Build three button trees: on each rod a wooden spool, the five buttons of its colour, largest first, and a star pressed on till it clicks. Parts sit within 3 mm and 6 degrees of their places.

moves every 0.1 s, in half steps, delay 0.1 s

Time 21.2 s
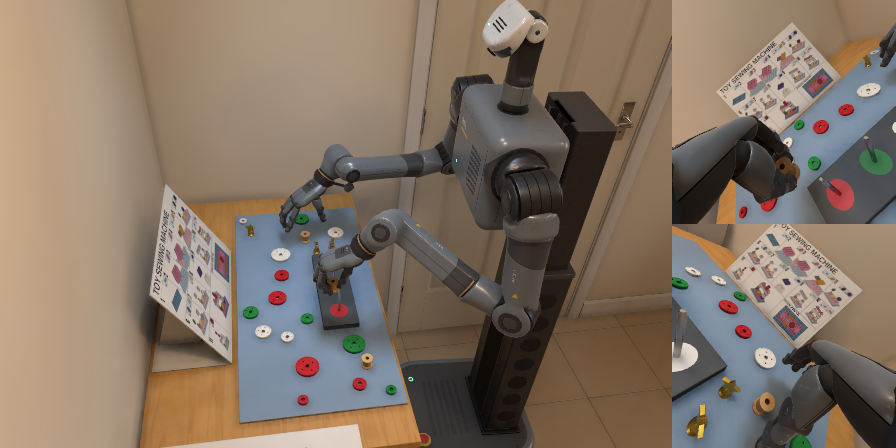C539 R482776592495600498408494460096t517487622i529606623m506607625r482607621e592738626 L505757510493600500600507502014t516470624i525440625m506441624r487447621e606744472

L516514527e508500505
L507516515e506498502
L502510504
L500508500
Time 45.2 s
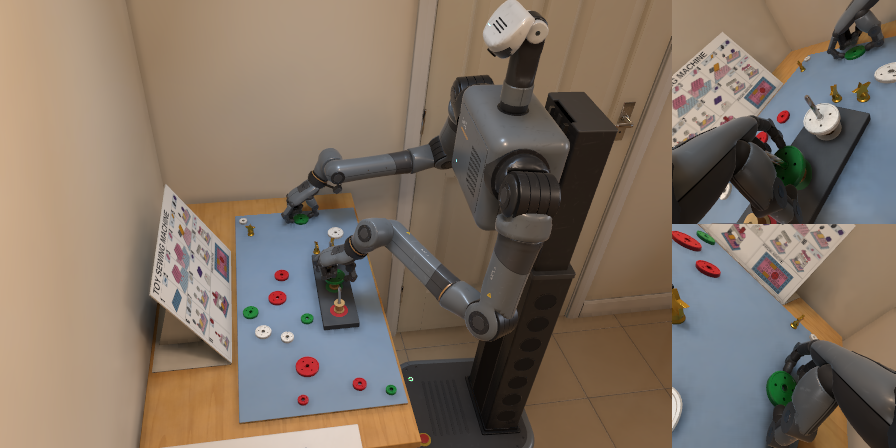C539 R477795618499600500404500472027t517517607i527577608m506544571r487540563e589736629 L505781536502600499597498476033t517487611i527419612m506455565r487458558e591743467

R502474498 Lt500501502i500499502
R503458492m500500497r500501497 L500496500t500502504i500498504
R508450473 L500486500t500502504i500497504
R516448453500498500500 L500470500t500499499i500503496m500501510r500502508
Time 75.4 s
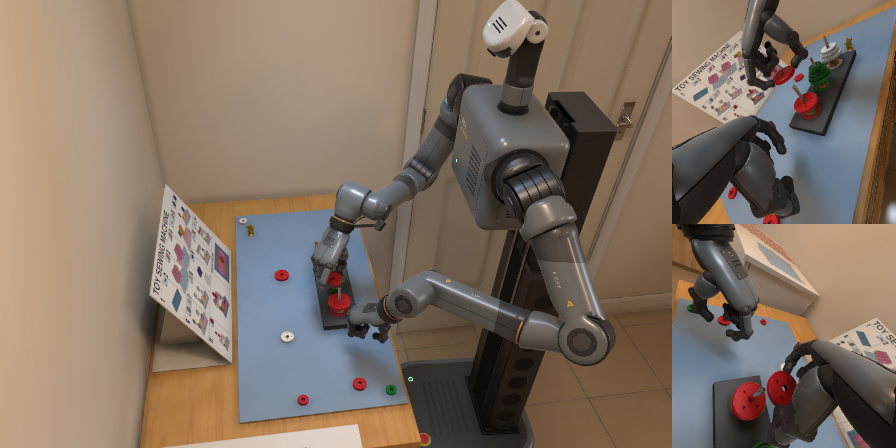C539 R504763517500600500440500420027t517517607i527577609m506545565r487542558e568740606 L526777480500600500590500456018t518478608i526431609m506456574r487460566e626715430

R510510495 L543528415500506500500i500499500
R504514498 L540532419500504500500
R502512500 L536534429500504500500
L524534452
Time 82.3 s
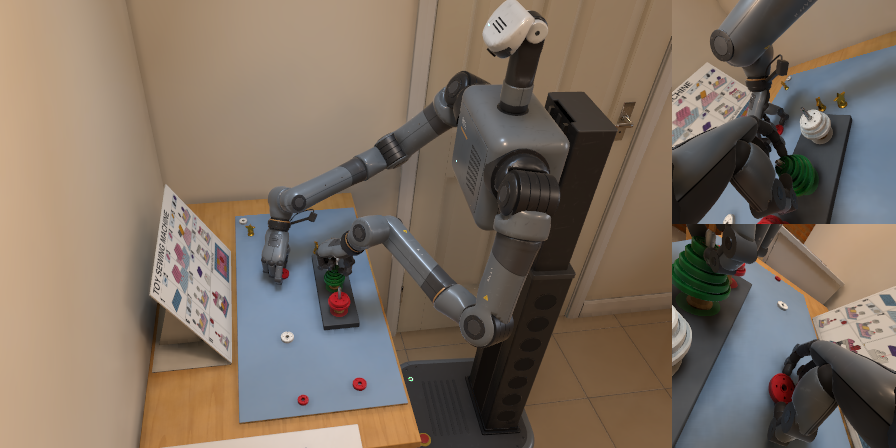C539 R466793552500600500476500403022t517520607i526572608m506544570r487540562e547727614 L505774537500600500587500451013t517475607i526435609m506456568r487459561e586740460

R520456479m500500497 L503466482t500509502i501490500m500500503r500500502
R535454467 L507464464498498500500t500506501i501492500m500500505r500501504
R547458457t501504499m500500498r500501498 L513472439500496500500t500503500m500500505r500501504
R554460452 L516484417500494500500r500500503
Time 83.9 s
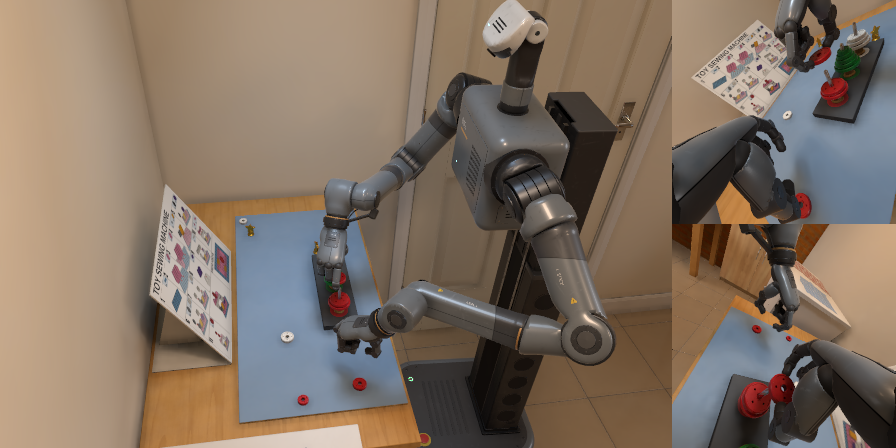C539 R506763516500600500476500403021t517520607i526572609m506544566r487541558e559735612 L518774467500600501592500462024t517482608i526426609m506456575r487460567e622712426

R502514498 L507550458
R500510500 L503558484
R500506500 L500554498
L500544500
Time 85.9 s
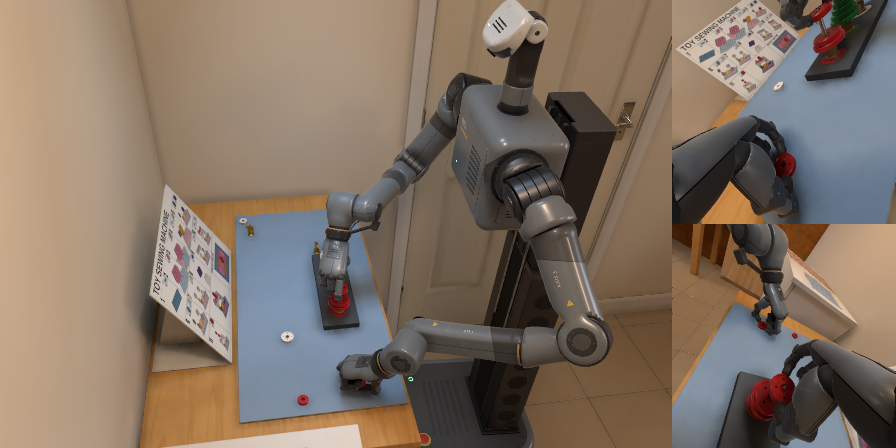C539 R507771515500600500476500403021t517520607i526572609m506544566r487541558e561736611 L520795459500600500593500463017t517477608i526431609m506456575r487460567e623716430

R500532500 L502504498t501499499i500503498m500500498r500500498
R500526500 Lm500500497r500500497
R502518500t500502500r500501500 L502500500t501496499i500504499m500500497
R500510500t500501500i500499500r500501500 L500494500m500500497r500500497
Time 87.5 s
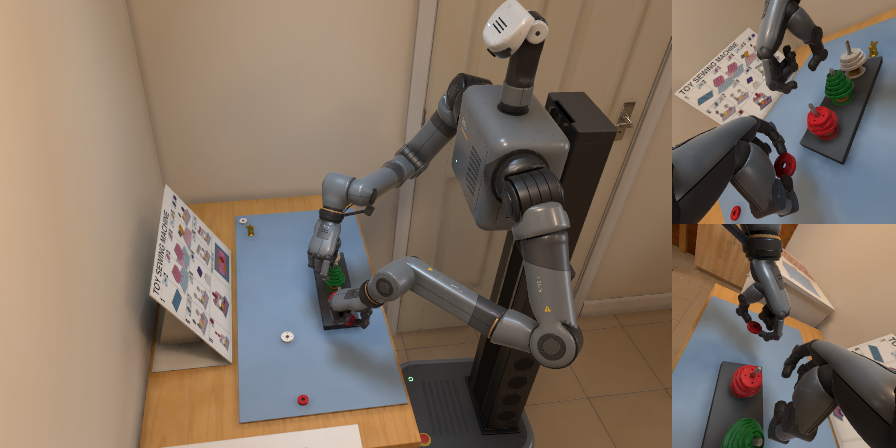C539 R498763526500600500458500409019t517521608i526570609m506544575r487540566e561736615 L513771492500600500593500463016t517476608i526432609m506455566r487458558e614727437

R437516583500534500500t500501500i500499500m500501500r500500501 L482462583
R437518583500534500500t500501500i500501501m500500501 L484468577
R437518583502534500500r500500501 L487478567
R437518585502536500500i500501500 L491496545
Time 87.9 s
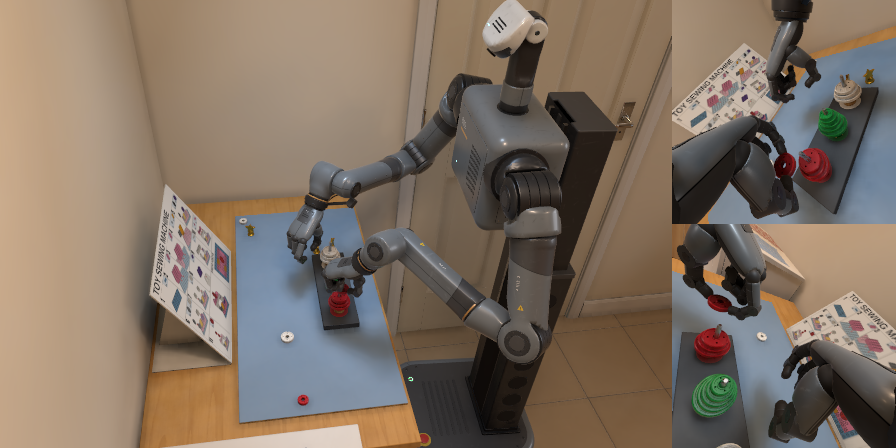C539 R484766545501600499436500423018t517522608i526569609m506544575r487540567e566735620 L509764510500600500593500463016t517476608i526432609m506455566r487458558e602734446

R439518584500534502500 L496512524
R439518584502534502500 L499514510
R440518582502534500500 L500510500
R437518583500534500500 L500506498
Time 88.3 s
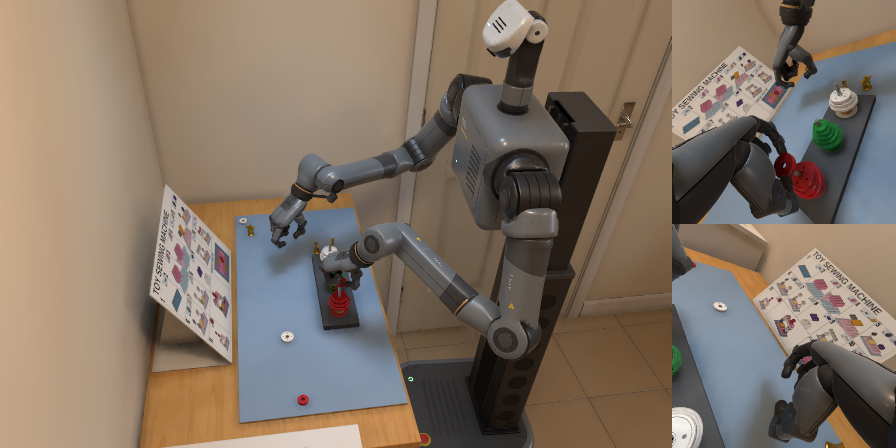C539 R470770564500600500418500443018t517522608i526570609m506544575r487540567e566735623 L508766515500600500593500463016t517476608i526432609m506455566r487458558e598737450

R437516583500534502500
R437516583502534502500
R437518583502534502500 L500500500
R437518583502534502500
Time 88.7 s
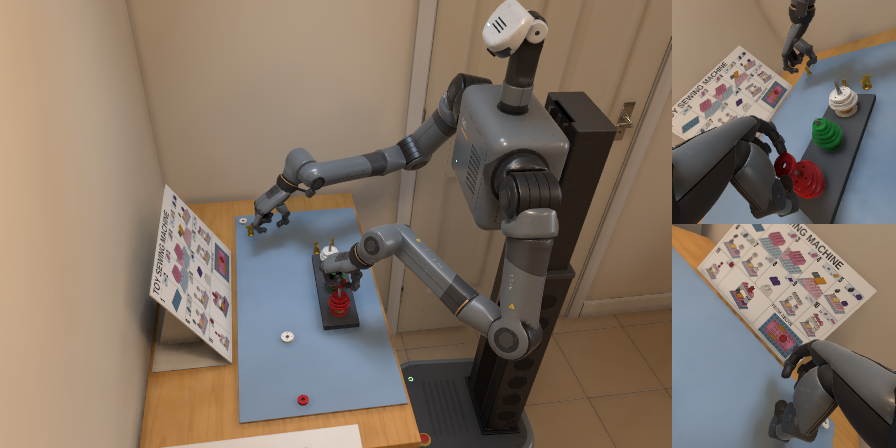C539 R456775583500600500406500467018t517522608i526570609m506544575r487540567e563733623 L508766515500600500593500463016t517476608i526432609m506455566r487458558e599737450

R437518583502534500500
R437520583500534500500
R440524582500534502500
R444530574502532502500
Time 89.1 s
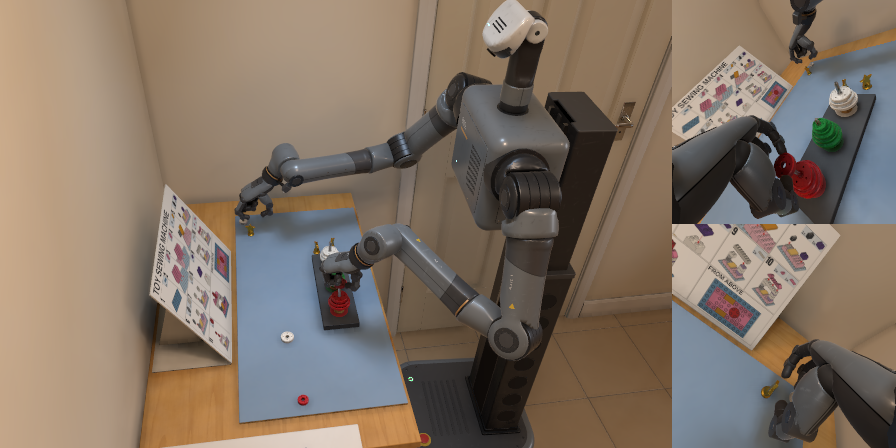C539 R442779602501600499400501492018t517522608i526570609m506544575r487540567e556730621 L508766514500600500593500463016t517476608i526432609m506455566r487458558e599737450

R451536566502530502500
R467538544502520502500
R482536521502510502500
R494524506
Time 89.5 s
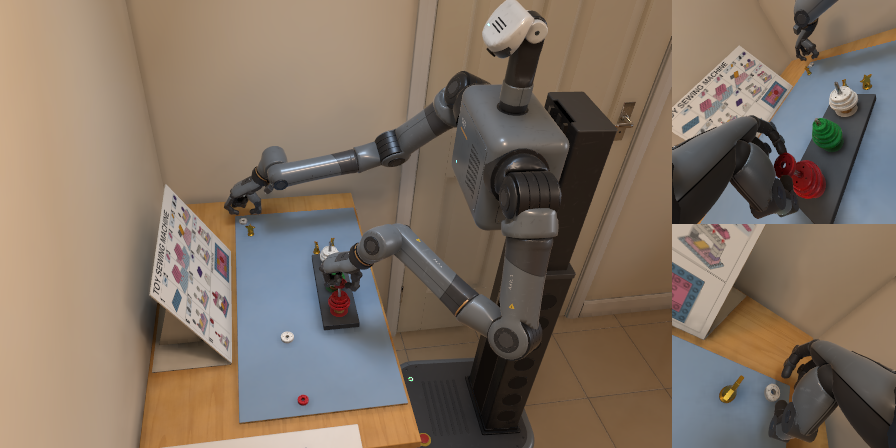C539 R433787614500600500401500511018t517522608i526570609m506544575r487540567e547726616 L508766515500600500593500463016t517476608i526432609m506455566r487458558e599737450

R500510500
hold
hold
hold
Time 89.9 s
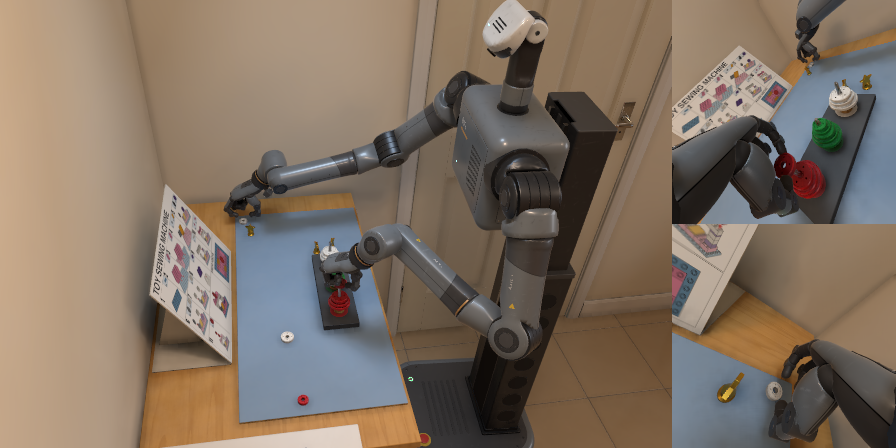C539 R433790614500600500401500512018t517522608i526570609m506544575r487540567e545726615 L508766515500600500593500463016t517476608i526432609m506455566r487458558e599737450

L500504500
R500500500 L500510498
L500512500
L500510500
L500510500
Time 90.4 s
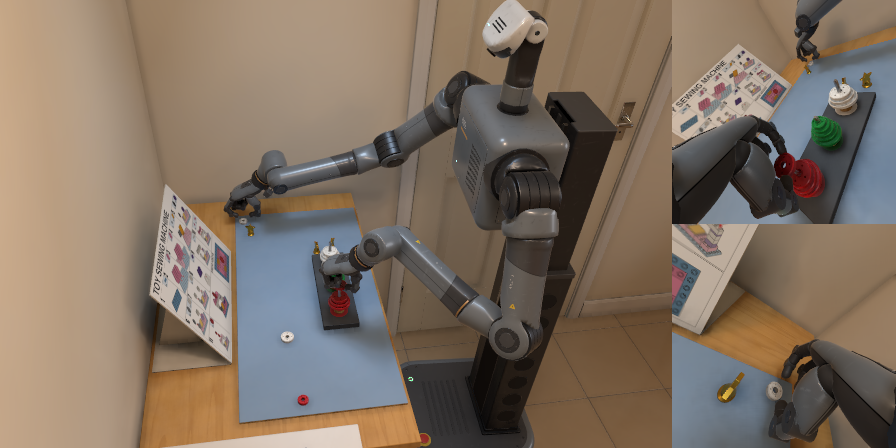C539 R433790614500600500401500512018t517522608i526570609m506544575r487540567e545726615 L508768514500600500593500463016t517476608i526432609m506455566r487458558e599737450

L502514500
L502522500
L500528500
L500528500
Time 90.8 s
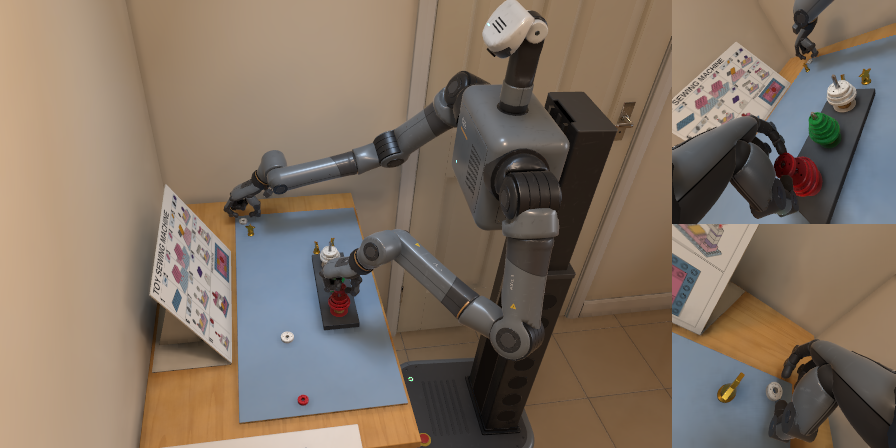C539 R433790614500600500401500512018t517522608i526570609m506544575r487540567e545726615 L508771514500600500593500463016t517476608i526432609m506455566r487458558e600737450

L500522500t500498499i500503499
L500512500t500499500i500501500
L500504500t500501500i500499500
Lt500502500i500499500
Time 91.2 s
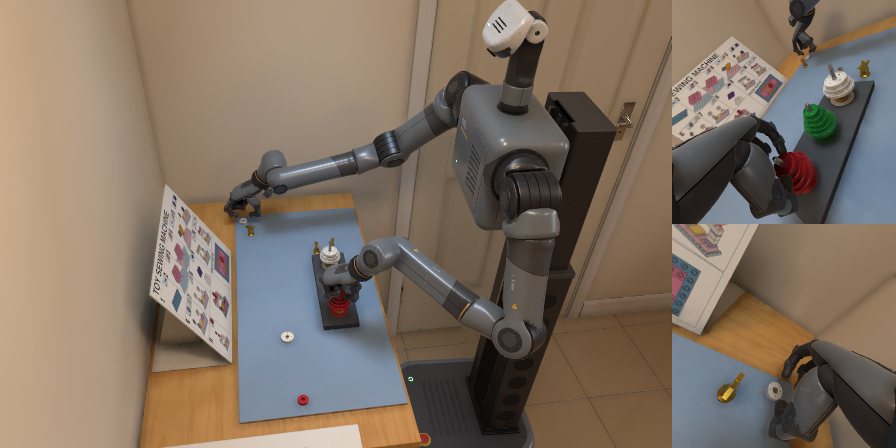C539 R433790614500600500401500512018t517522608i526570609m506544575r487540567e545726615 L508776514500600500593500463016t517476608i526432609m506455566r487458558e601737451

L500496500t500501500
L500484500t500501500
L498474498t500504500i500496499
L485474491500504500500i500495500
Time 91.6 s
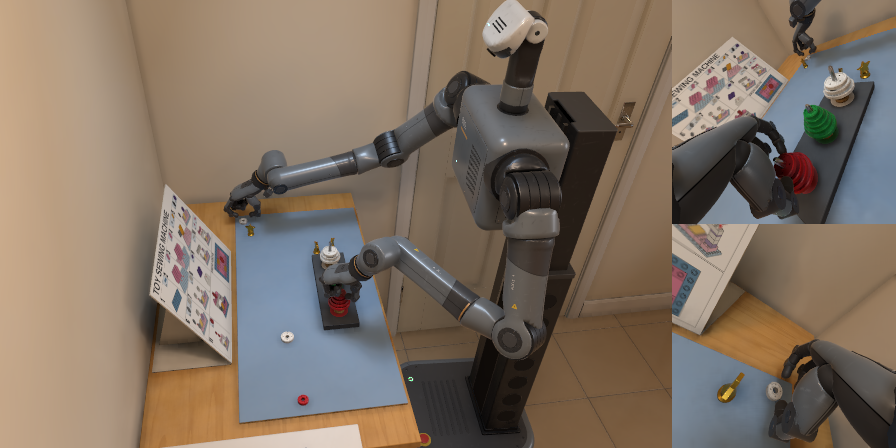C539 R433790614500600500401500512018t517522608i526570609m506544575r487540567e545726615 L508775514500600500593500463019t517478608i526430609m506455566r487458558e601737451

L465486479498512500500m500500502r500501502
L442508465500520500500m500501505r500501505
L423528456500526500500m500501507r500502506
L416538449500528500500r500501506
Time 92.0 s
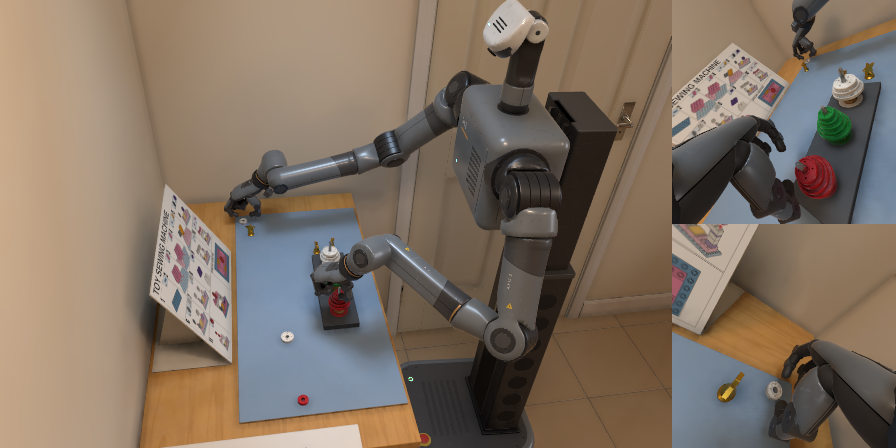C539 R433790614500600500401500512018t517522608i526570609m506544575r487540567e545726615 L501773510500600500589500455025t517482608i526426609m506456568r487459560e594735447

L414542449500528500500m500500504
L417546452502528500500r500500503
L425546454502526500500
L448542468500516502500m500500501
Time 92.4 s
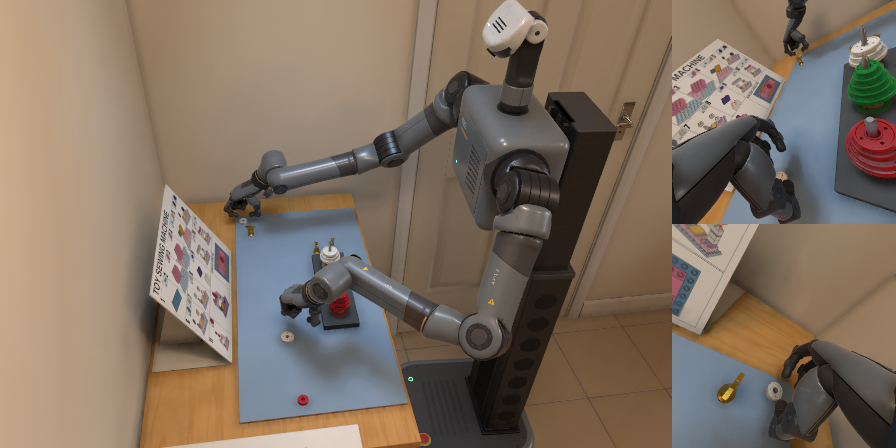C539 R433790614500600500401500512018t517522608i526570609m506544575r487540567e546726615 L482782499501600500577499436024t517482608i526426609m506456574r487460566e578728442

L473536484500508502500
L492526495
L498510500
L502504500
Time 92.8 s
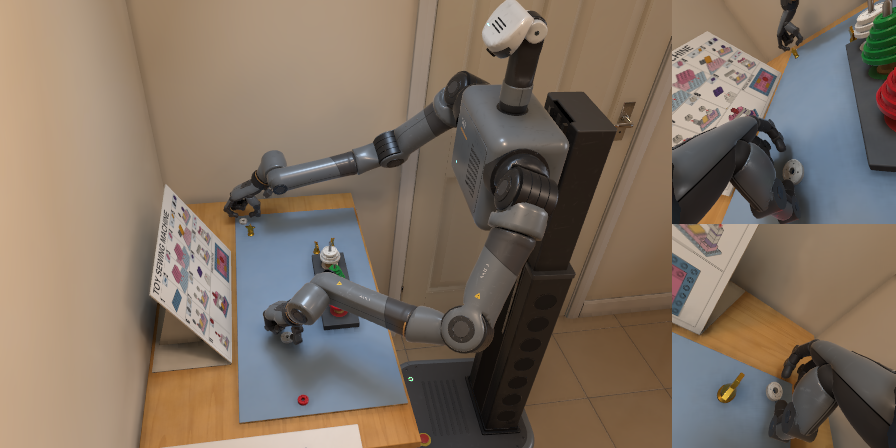C539 R433790614500600500401500512018t517522608i526570609m506544575r487540567e546726615 L474790495500600500571500430024t517482608i526426609m506456575r487460567e571726443

hold
hold
hold
L500508498
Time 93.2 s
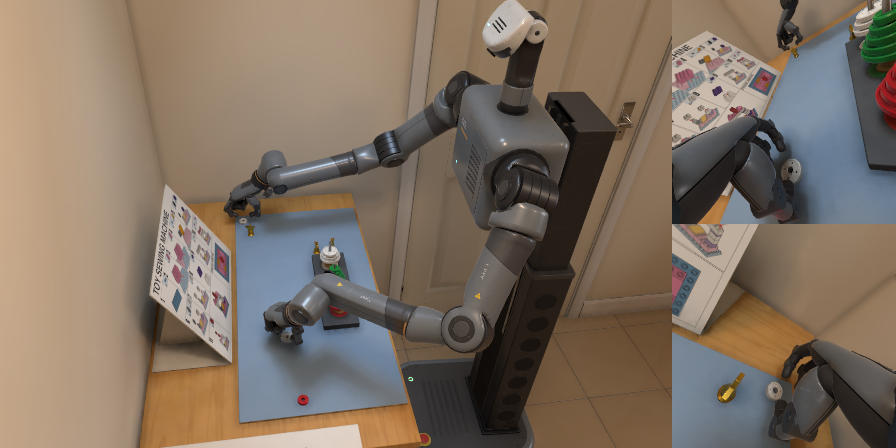C539 R433790614500600500401500512018t517522608i526570609m506544575r487540567e545726615 L474790495500600500572500430024t517482608i526426609m506456575r487460567e571726444

L500516496
L502518498
L502518498t501497500i500503500
L500514500t501495500i500505500
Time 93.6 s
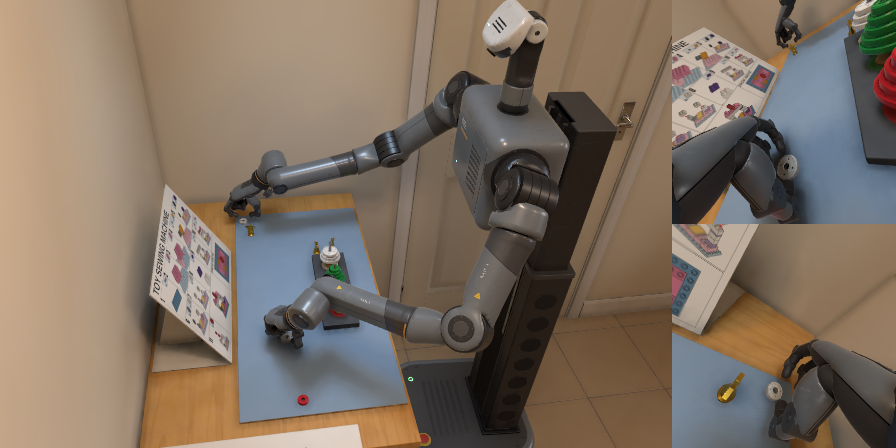C539 R433790614500600500401500512018t517522608i526570609m506544575r487540567e545726615 L475794494500600500572500430024t517482608i526426609m506456575r487460567e571726444

L500510500i499505500
Lt500497500i500505500
Lt500499500i500505500
Lt500501499i500502499r500500499
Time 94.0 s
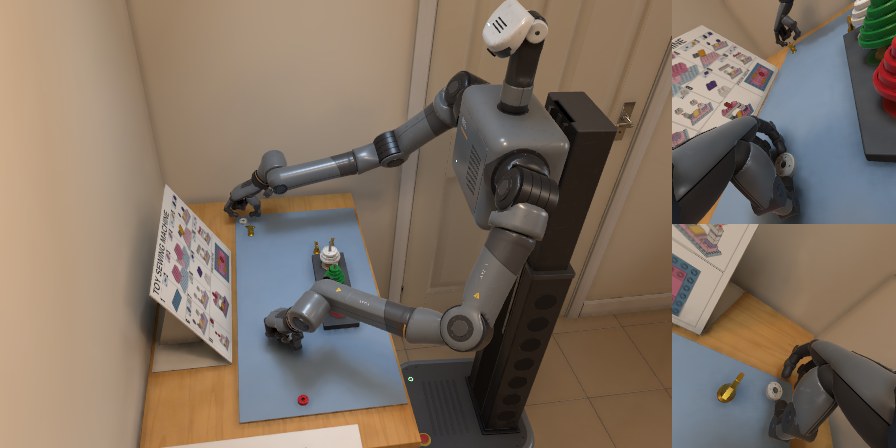C539 R433790614500600500401500512018t517522608i526570609m506544575r487540567e545726615 L474795494500600500572500430018t517478608i526431609m506456575r487460567e571727445

Lt500499499i500503499m500500497r500500497
hold
L500500500t501496499i500504499m500500497r500500497
L500494500m500500497r500500497
L500486500m500500497r500500497
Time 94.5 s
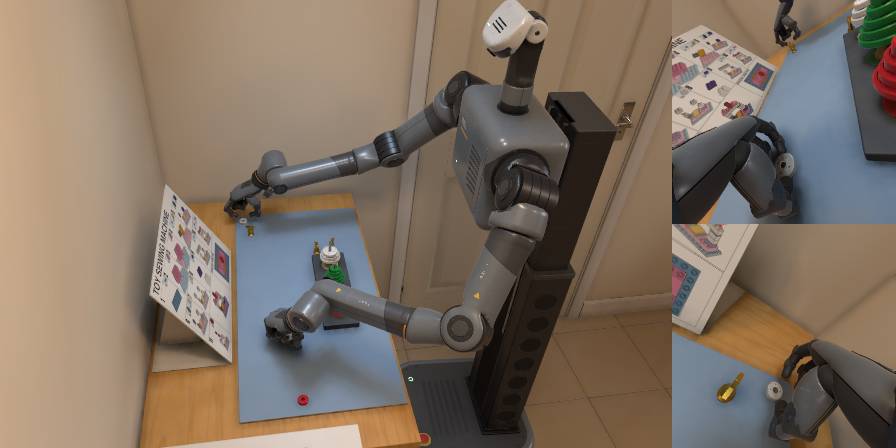C539 R433790614500600500401500512018t517522608i526570609m506544575r487540567e545726615 L475795494500600500572500430017t517477607i526432609m506456572r487460564e571727445

L502470504t500497500m500500497r500500497
L505454512i500505499m500500497
L512446529
L520444550m500500497r500499499
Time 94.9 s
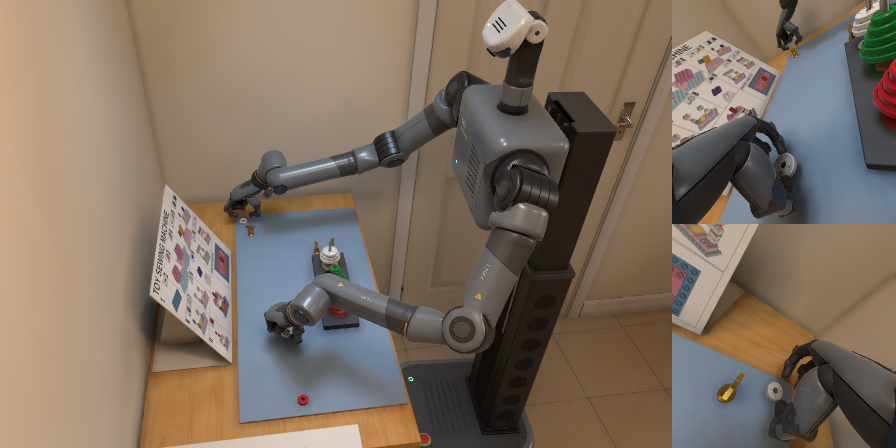C539 R433790614500600500401500512018t517522608i526570609m506544575r487540567e545726615 L475789495500600500572500430016t517477608i526432609m506456568r487460560e572726443

L529446568
L532454581
L534460585t501497499r500499499
L535464587
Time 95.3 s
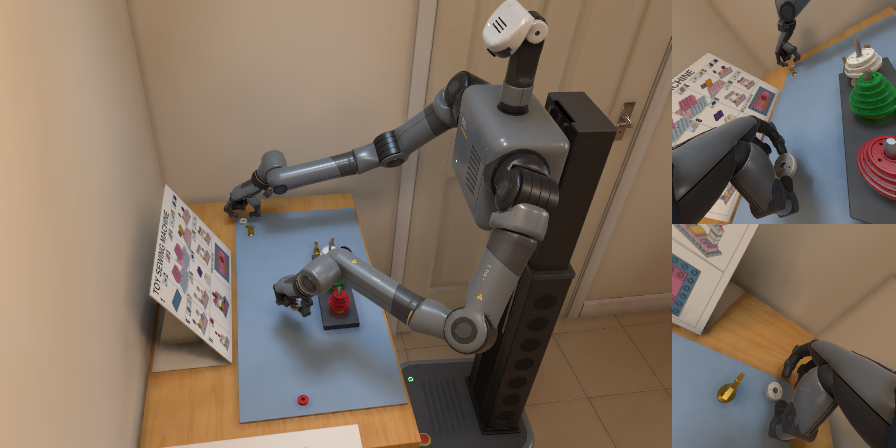C539 R433790614500600500401500512018t517522608i526570609m506544575r487540567e545726615 L481778509500600500572500430016t517477608i526432609m506456565r487459559e573728445

L535466587
L535466587
L537466587
L537466587
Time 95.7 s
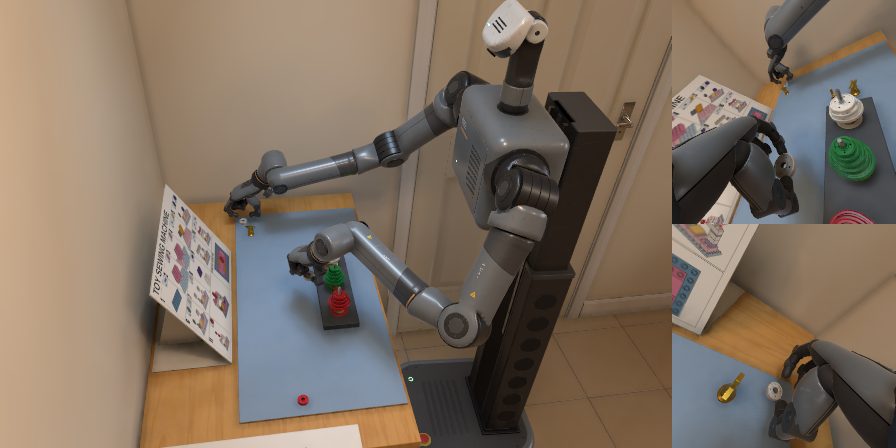C539 R433790614500600500401500512018t517522608i526570609m506544575r487540567e545726615 L489770529500600500572500430016t517477608i526432609m506456565r487458558e571731452

L535468587
L535472587
L534484581
L529496570
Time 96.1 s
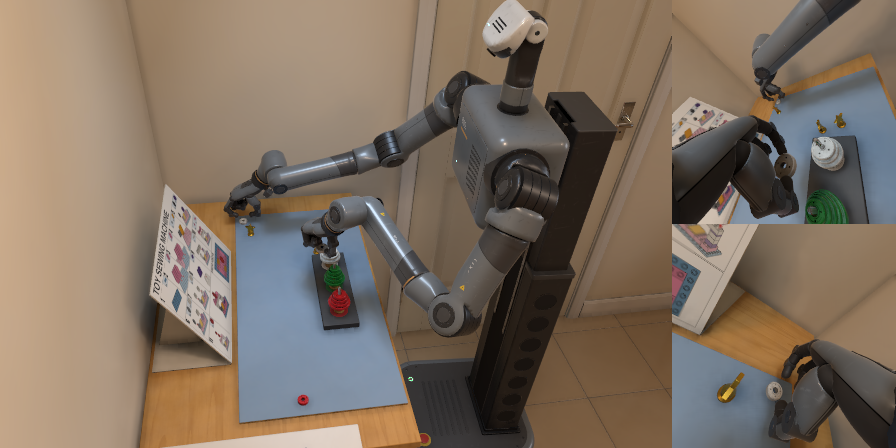C539 R433790614500600500401500512018t517522608i526570609m506544575r487540567e545726615 L497763548500600500572500430016t517477608i526432609m506456565r487458558e568734463

L519510546
L510522523
L505520508
L502512500
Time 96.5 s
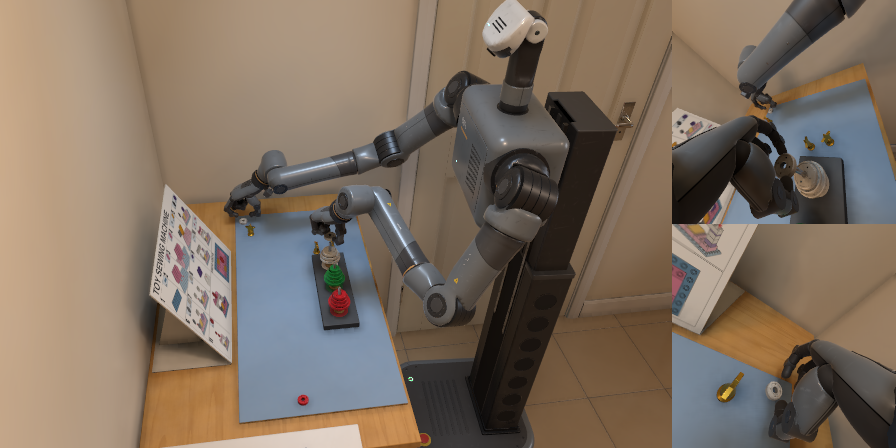C539 R433790614500600500401500512018t517522608i526570609m506544575r487540567e545726615 L501764559500600500572500430016t517477608i526432609m506456565r487458558e567736470

L500506500
L500504500
hold
hold
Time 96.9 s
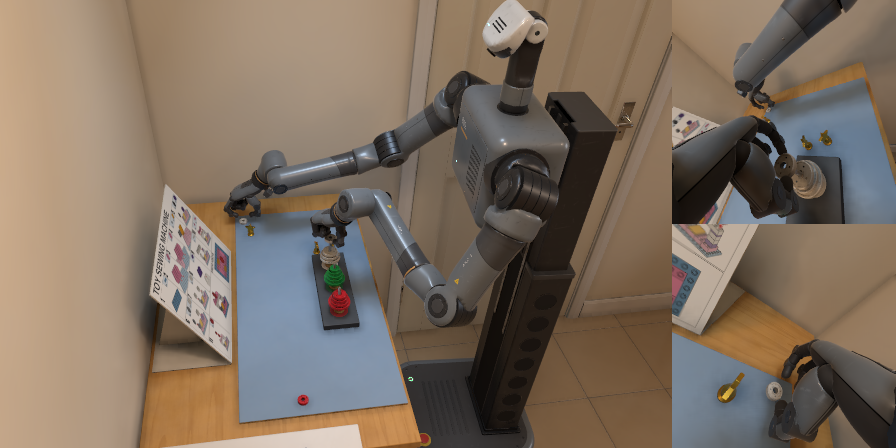C539 R433790614500600500401500512018t517522608i526570609m506544575r487540567e545726615 L501766559500600500572500430016t517477608i526432609m506456565r487458558e568736470

hold
R498508498 L500504500
R496518496 L500508502
R496522496 L500510502
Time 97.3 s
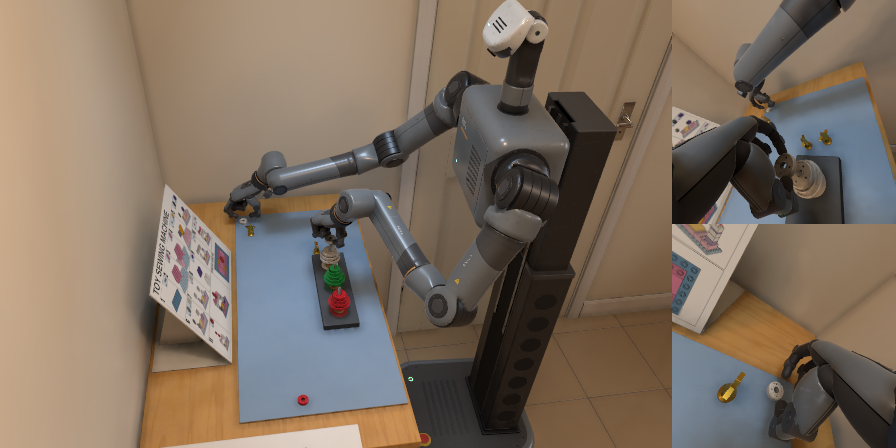C539 R433791614500600500401500512018t517522608i526570609m506544575r487540567e545726614 L501767559500600500572500430016t517477608i526432609m506456565r487458558e568736470

R498522498t500503500i500497500 L498510500
R498516500t500505500i500495500 L500512500
R500510500 L500514500
Rt500503500i500495500 L500520500
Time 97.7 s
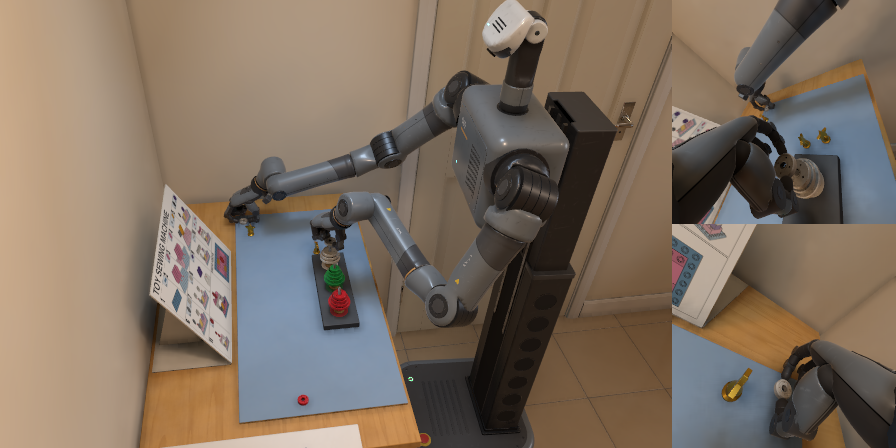C539 R432795614500600500401500511013t517525608i526566609m506544575r487540567e543725612 L501770559500600500572500430016t517477608i526432609m506456565r487458558e569737470

Ri499495500 L500528500
Rt500498500i500499500 L500528500
Rt501501499i500498499m500500498r500500498 L500522500t501498499i500503498
Rt501502499m500500497r500500497 L500514500t500499500i500501500
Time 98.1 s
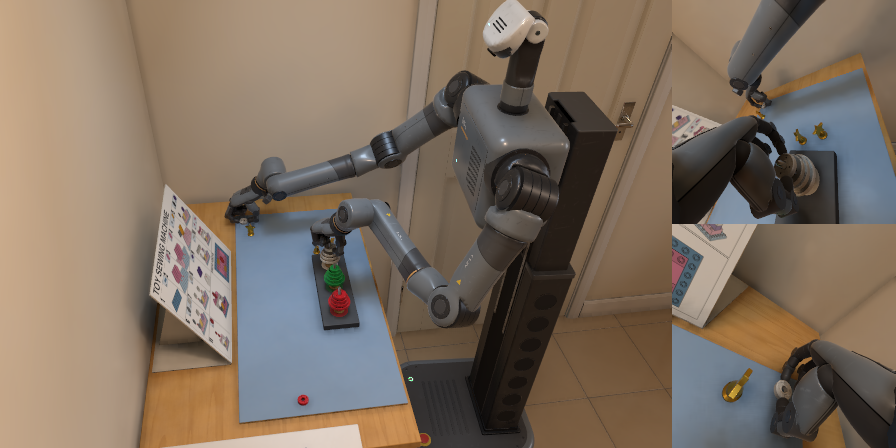C539 R432795614499600500401499511011t517526608i525564609m506544575r487540567e543725612 L501775559500600500572500430016t517477608i526432609m506456565r487458558e570737470

Rt501504499i500497499m500500497r500500497 Lt500501500i500499500
R502496500i499496499m500500497r500500497 Lt500502500i500499500
R502488500t500503499m500500497r500500497 L500496500t500502500i500498500
R502470498 L500486500t500503500i500498500
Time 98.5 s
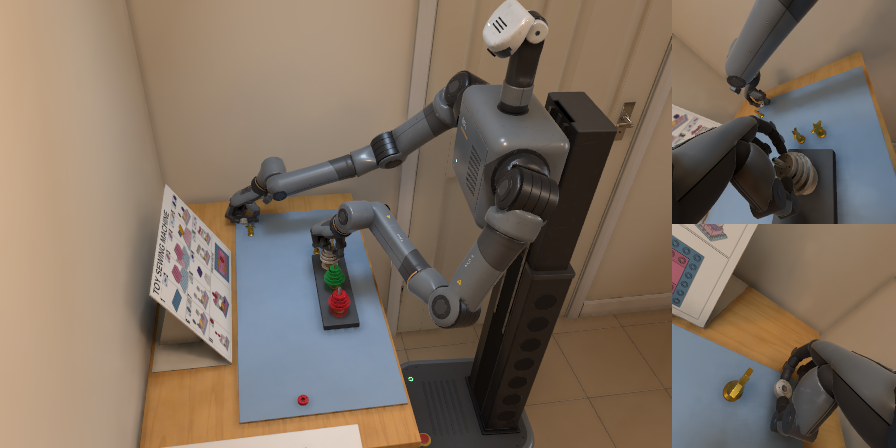C539 R432795613500600500401500512010t517527607i525564609m506544571r487540563e543725612 L501776559500600500572500430019t517478608i526430609m506456565r487458558e570737470

R511452493m500500497r500500497 L500472500t500501500i500500499
R530444476500498500500 L500456496t500498500m500500504r500501503
R551444460m500500497r500501498 L499446488500498500500m500500506r500501505
R564450449500496498500 L497454466500496500500m500500506r500501506
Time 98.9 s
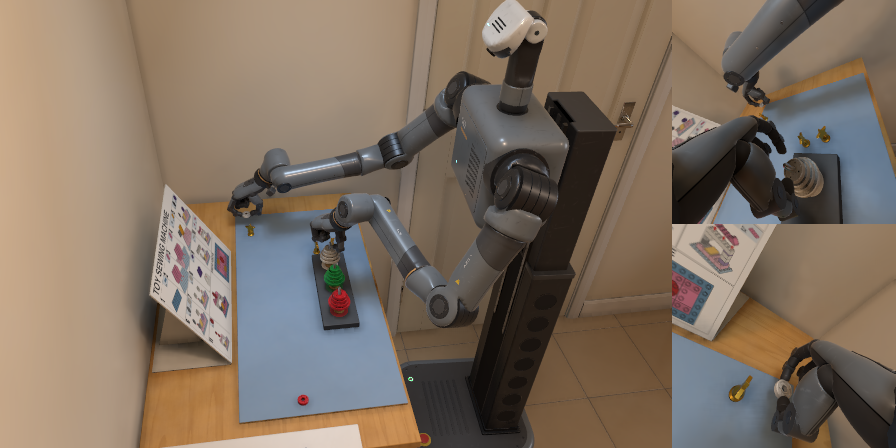C539 R437785610499600500401499511010t517527607i525564609m506544568r487540560e549728616 L501769559500600500572500430019t517479608i526430609m506456567r487459560e569737470

R573458441500494498500 L494468443500494500500m500500505r500501505
R577466438i500495498m500501498r500501499 L490486421500490500500m500500504
R579468436498496500500 L487498405500490500500t500500499r500500502
R581470436498494498500 L488508399500490500500
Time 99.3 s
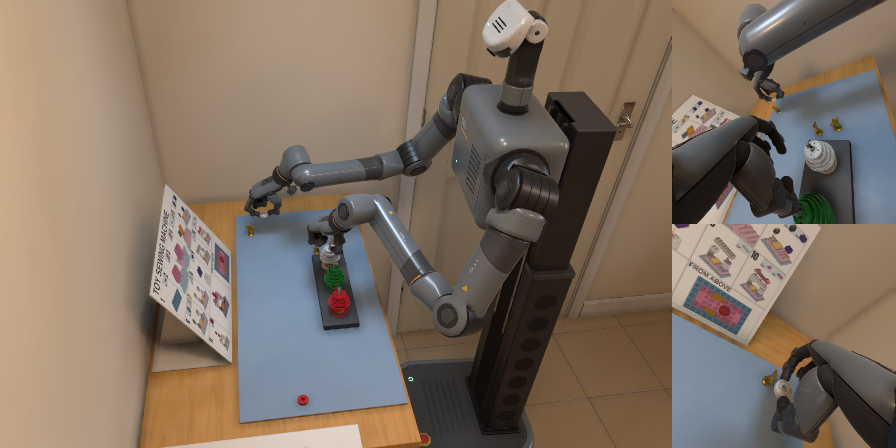C539 R453775598499600500400499508010t517528607i525564609m506544565r487542559e563735618 L499763545500600501576501435018t517477608i526430609m506456574r487460566e571736463

R581472436500494498500 L488512399498490500500
R579472436500496498500e550514498 L488516401498490498500
R579472436500496498500 L486516401500490498500
R579472436500494498500 L486516401500490500500
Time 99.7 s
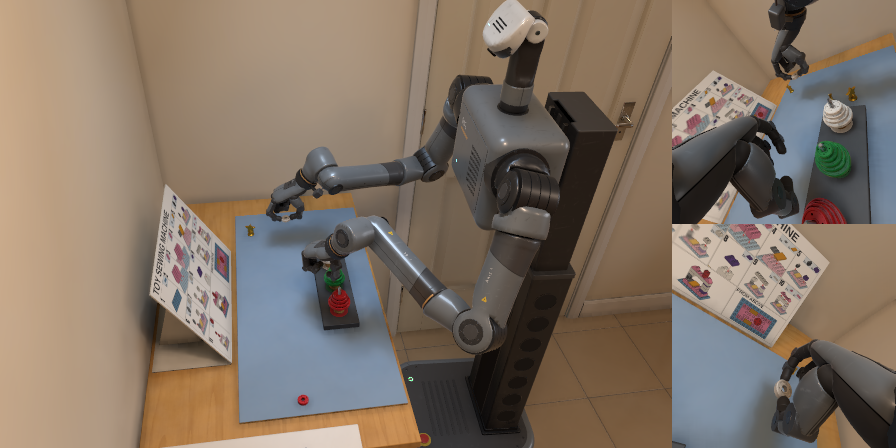C539 R470769584499600500400499505010t517528607i525564609m506545565r487542558e575739617 L496766522500600500581500441018t517478607i526430609m506456574r487460567e580733450

R581472436 L488516401500490500500
R581474436498496498500 L488516399500490500500
R579478436498494498500 L488516399500490500500
R575486440 L486516401500490500500
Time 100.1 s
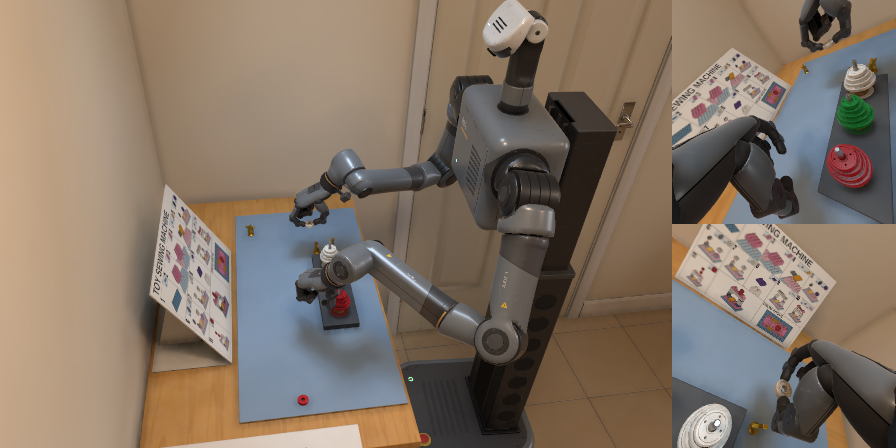C539 R488762571500600500400500501010t517528607i525564609m506545565r487542558e586742615 L494770500500600501585500447018t517478607i526430609m506456574r487460567e588729440

R566498449500496500500 L486516401498490500500
R545514463 L486516401498490500500
R524524480 L488516401500490500500
R509522493 L488518401500490500500
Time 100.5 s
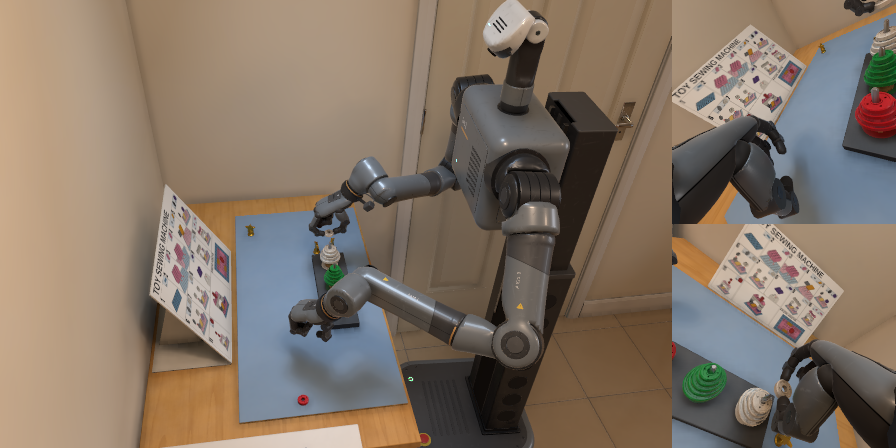C539 R501763561499600500400499499010t517528607i525564609m506545565r487542558e594743612 L490773478500600500588500453018t517478607i526430609m506456574r487460567e593723432

R502514500 L487520403500490500500
R500506500 L485524405500490502500
R500504500 L487530409498490500500
L491538429498492500500
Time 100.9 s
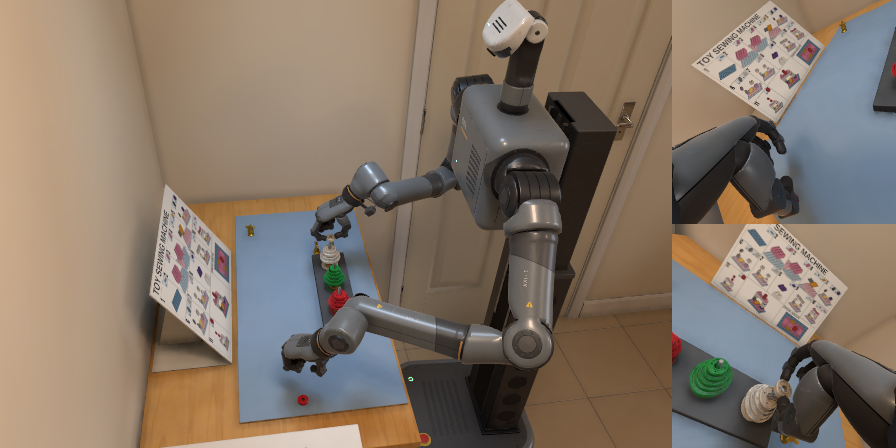C539 R501766561500600500400500499010t517528607i525564609m506545565r487542558e596743612 L488778456500600500592500460018t517478607i526430609m506456574r487460567e595718428

L494544451
L498544476500498500500
L498538494
L500526502
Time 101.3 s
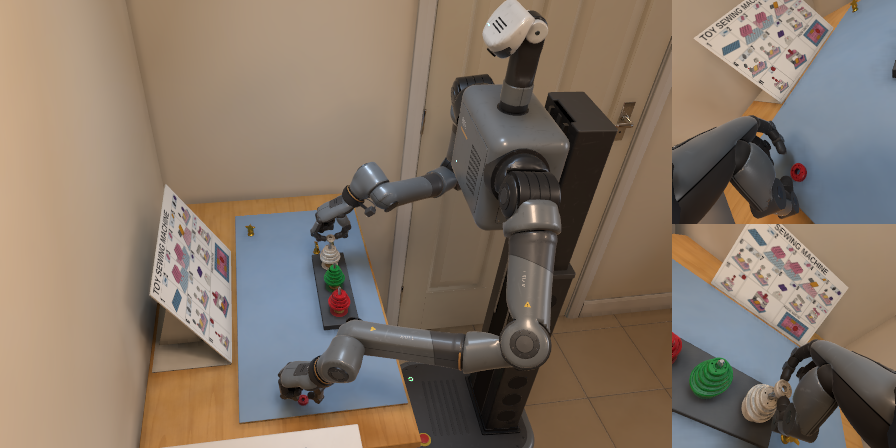C539 R501766561500600500400500499010t517528607i525564609m506545565r487542558e596743612 L486788447500600500593500463018t517478607i526430609m506456574r487460567e594718428

L502512502
hold
hold
hold
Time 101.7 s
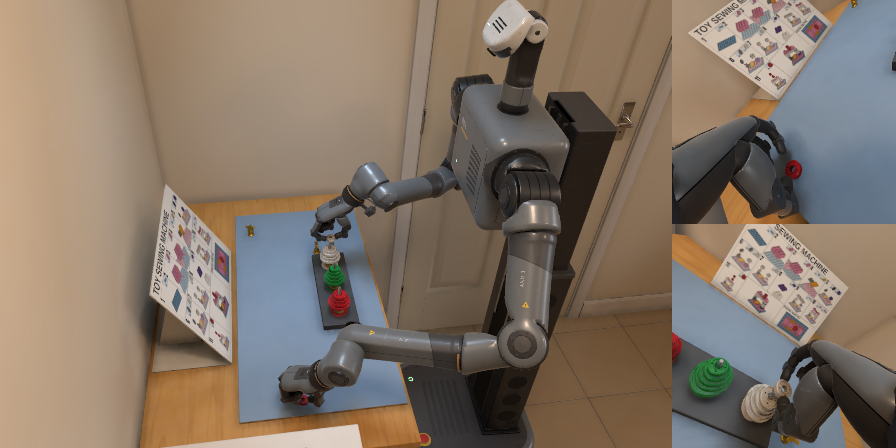C539 R501766561500600500400500499010t517528607i525564609m506545565r487542558e596743612 L487790447500600500593500463018t517478607i526430609m506456574r487460567e594720429

R498504500 L502508502
R498510500 L504518502
R498510500 L502520502
R500510500 L500518500t500498500i500502500
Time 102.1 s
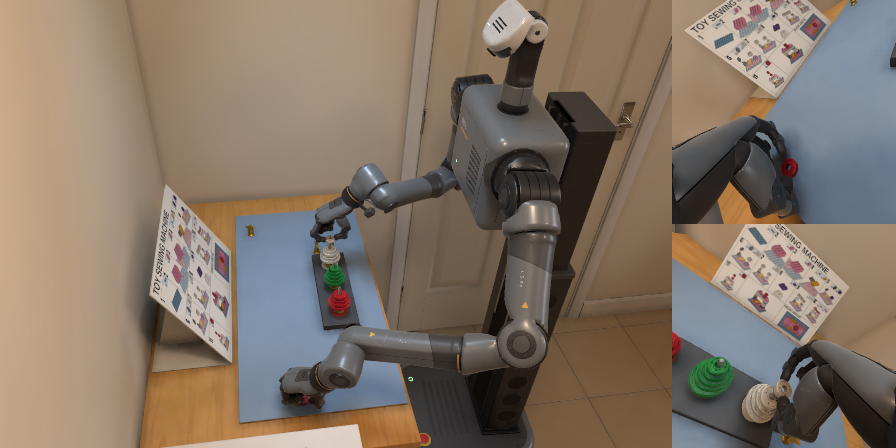C539 R501767561500600500400500499010t517528607i525564609m506545565r487542558e596743612 L487793448500600500593500463018t517478607i526430609m506456574r487460567e594720430

R500512502 L500516500t500495500i499505500
R500514502 L500512500
R500516500 L500504500i499505500
R502518500 Lt500501500i500500501
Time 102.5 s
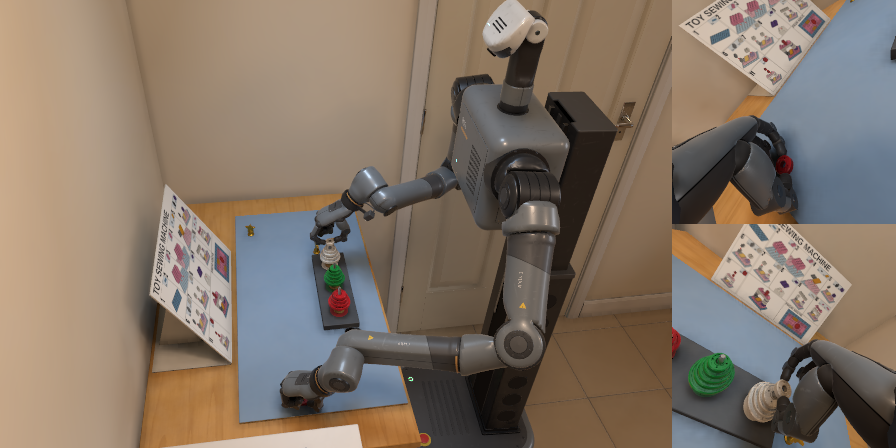C539 R501770561500600500400500499010t517528607i525564609m506545565r487542558e597743613 L487795448500600500593500463012t517474607i526434609m506456574r487460567e593722431

R502518500 Li500501499r500500499
R500514500t501501500i500496498 Lt501499499i500503499m500500497r500500497
R500508500t500501500i500499499
R500504500t500499500i500501500 L500500500t501497499i500504499m500500497r500500497
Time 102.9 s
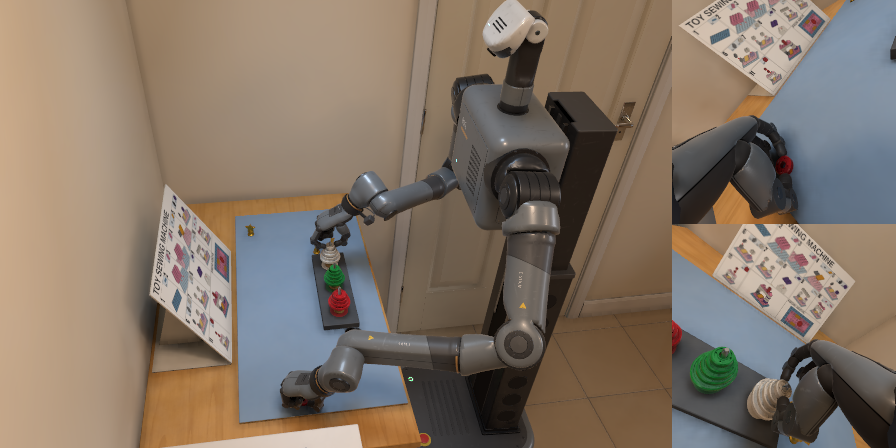C539 R501774561500600500400500499010t517527608i525564609m506545565r487542558e598743613 L487796448500600500593500463012t517474607i526435608m506456573r487460565e593722431

R500500500i500501500 L500494500m500500497r500500497
R500496500t500498500i500502500 L502486502t500498500m500500497r500500497
R500486500t500497500i500502500 L503470508t500499500i500502499m500500497
R496478502500498500500t500495500i500504500 L507454519r500499499
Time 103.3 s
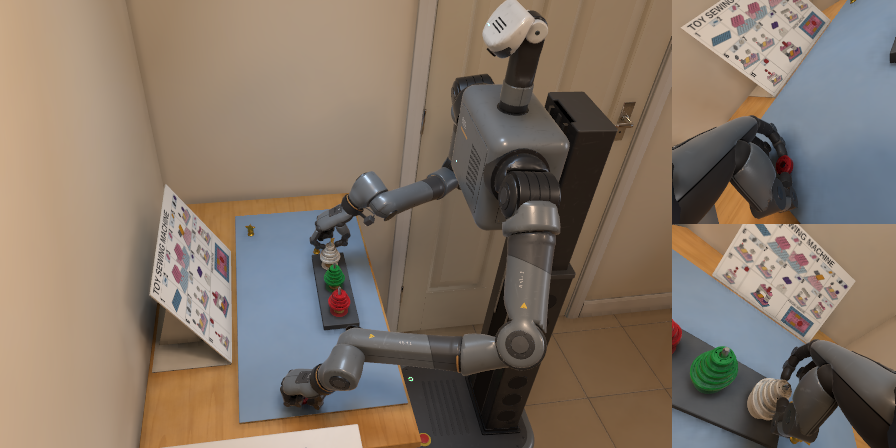C539 R501773561500600500400500499013t517526608i526566609m506545565r487542558e598743613 L487793448500600500593500463011t518473607i526436608m506456569r487460561e594721430

R481474511500492500500t500498500m500499503r500499502e475498514 L512448547
R462478523500488500500t500502500i500500499m500500506r500499505 L522450576
R439492539500480502500i500498500m500499507r500499506 L527456592
R424506548500472502500m500500506r500499505 L529460598
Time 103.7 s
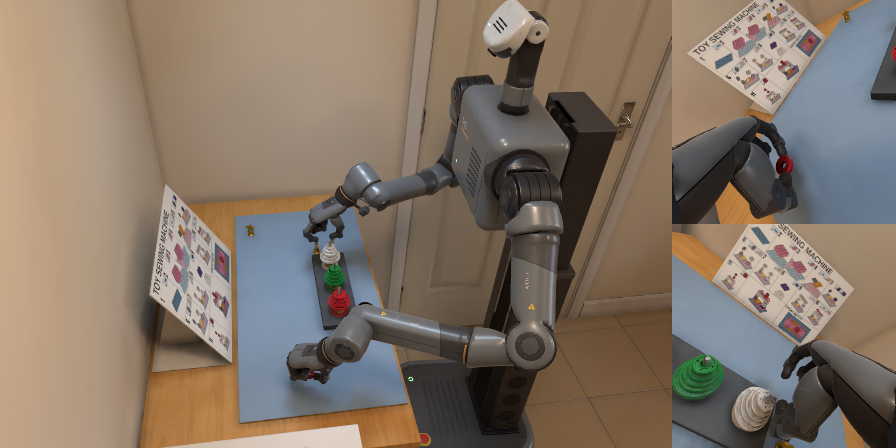C539 R495768564499600500400499491016t517524608i526568609m506544569r487541562e593742615 L491782460500600500593500463011t518473607i526435608m506456568r487459560e598721430

R418512552498468502500t501501500m500500504r500500503 L531462599i500503499m500500501
R416514552498468504500r500500502 L531462597t500498499
R416514552498470504500 L531462597i500504499m500500499
R416514552498470504500m500500501 L531464597t500497499r500499499
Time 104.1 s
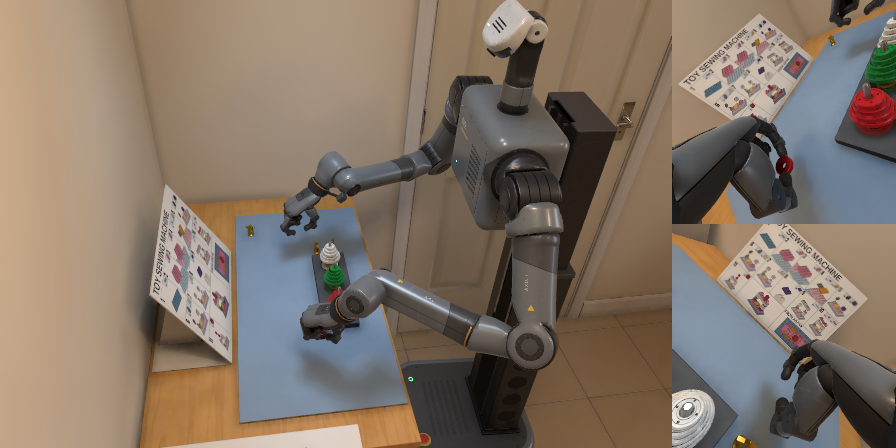C539 R477771575498600499405498468013t517526608i526567609m506544574r487540566e581738624 L498774482500600500593500463011t517473607i526436608m506456568r487459560e601726434

R416516554498468504500 L529462598m500499498r500499498
R416516554498468504500 L529462596m500499498
R416516554498468504500 L529468592
R416514554498470504500 L526478582
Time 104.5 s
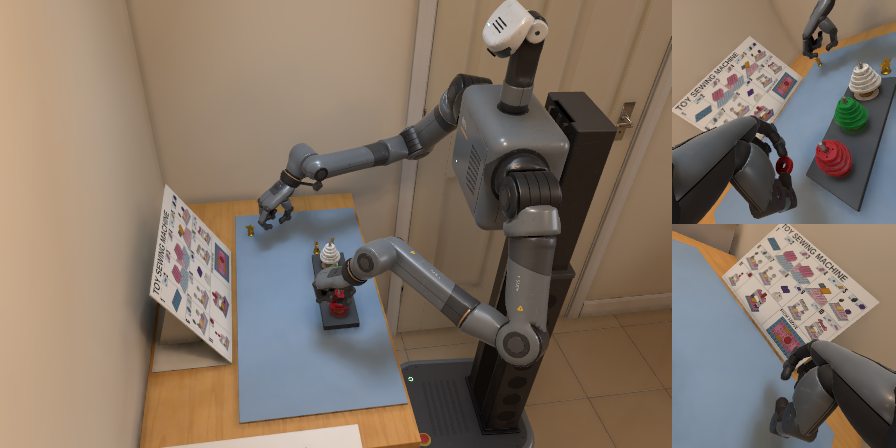C539 R458775586496600497416495446013t518526608i526567609m506544575r487540566e566730631 L504765503500600500593500463011t517473607i526436609m506455566r487458559e599732442

R420518550498472504500 L518494558
R430522545498476504500 L512510533
R454526529500484502500 L505516512
R477526514500492502500 L502512502t500499500i500503499m500501501r500500501
